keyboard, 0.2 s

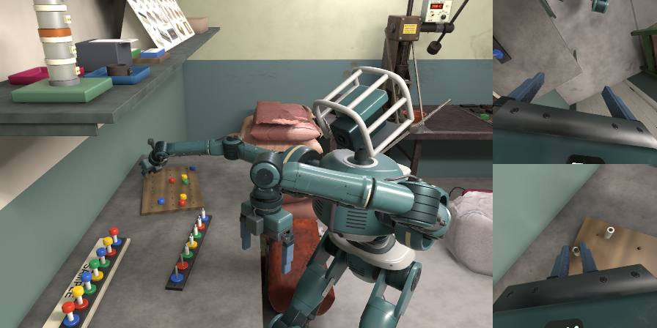R -455 711 1558, -50 71 50, 69 -2 72, 21. L 40 520 691, 0 100 0, 70 0 -72, 110. Base. Camera 752, 0 40 92, 100 0 0

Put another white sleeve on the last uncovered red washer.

R> f1 x11
